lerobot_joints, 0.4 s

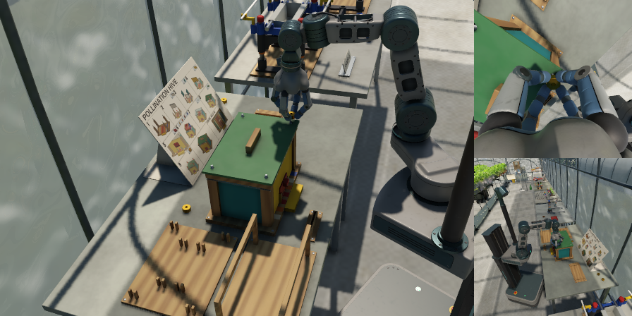R joints 33 -65 10 93 -1 77 -162, 511 106 223, 0 0 -100, -97 -26 0, 21, tips 0 -19 156, 20 0 157, 0 21 157, -20 0 157. Torso joints 584. Base. Camera -288 1087 1061, 58 -53 -62, -71 -70 -7
{"j1.pos": 32.7, "j2.pos": -64.6, "j3.pos": 9.7, "j4.pos": 93.0, "j5.pos": -0.5, "j6.pos": 77.3, "j7.pos": -162.4, "grip.pos": 13, "thumb_x.pos": 0.0, "thumb_y.pos": -19.1, "thumb_z.pos": 156.5, "index_x.pos": 20.1, "index_y.pos": 0.0, "index_z.pos": 156.8, "middle_x.pos": 0.0, "middle_y.pos": 20.8, "middle_z.pos": 156.7, "ring_x.pos": -19.8, "ring_y.pos": 0.0, "ring_z.pos": 156.6, "t1.pos": 584.4, "forward.pos": 0.0, "left.pos": 0.0, "turn_left.pos": 0.0}

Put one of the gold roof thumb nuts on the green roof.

{"j1.pos": 32.7, "j2.pos": -64.8, "j3.pos": 9.9, "j4.pos": 93.6, "j5.pos": -0.5, "j6.pos": 76.5, "j7.pos": -162.2, "grip.pos": 4, "thumb_x.pos": 0.0, "thumb_y.pos": -10.1, "thumb_z.pos": 152.5, "index_x.pos": 4.1, "index_y.pos": 0.0, "index_z.pos": 148.8, "middle_x.pos": 0.0, "middle_y.pos": 4.8, "middle_z.pos": 148.7, "ring_x.pos": -4.8, "ring_y.pos": 0.0, "ring_z.pos": 149.6, "t1.pos": 584.4, "forward.pos": 0.0, "left.pos": 0.0, "turn_left.pos": 0.0}
